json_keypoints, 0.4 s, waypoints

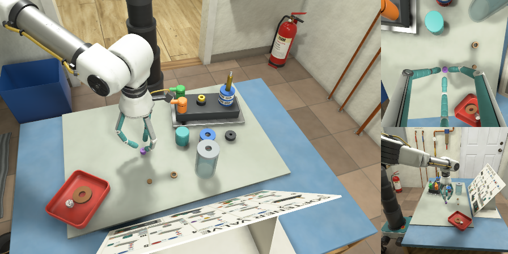R 574 -112 857, 0 0 -100, 83 -56 0, 23, tips 0 -18 199, 16 9 200, -16 9 200. Base. Camera 1054 -147 1484, -61 23 -76, 30 95 5
{"arm": {"points": [573.1, -111.8, 976.6, 555.6, -99.8, 856.5, 591.5, -124.3, 856.7], "thumb": [0.0, -17.8, 199.1], "index": [16.0, 9.0, 199.6], "middle": [-15.7, 9.2, 199.8]}, "base": [0.0, 0.0, 0.000]}

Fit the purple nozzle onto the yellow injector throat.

{"arm": {"points": [574.7, -113.3, 960.4, 553.4, -98.9, 840.5, 595.6, -127.0, 840.3], "thumb": [0.0, -21.8, 200.1], "index": [19.0, 11.0, 199.6], "middle": [-18.8, 11.1, 199.8]}, "base": [0.0, 0.6, 0.000]}
